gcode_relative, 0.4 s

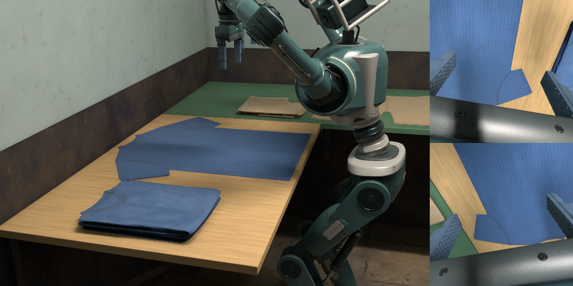R 410 -75 1184, 0 0 -100, 0 100 0, 110. L 358 213 1168, 0 0 -100, 0 100 0, 110. Base. Camera -314 1793 1489, 40 -86 -33, -91 -41 -3

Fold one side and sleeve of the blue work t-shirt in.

M100 (base) 0.0 0.0 -1.8
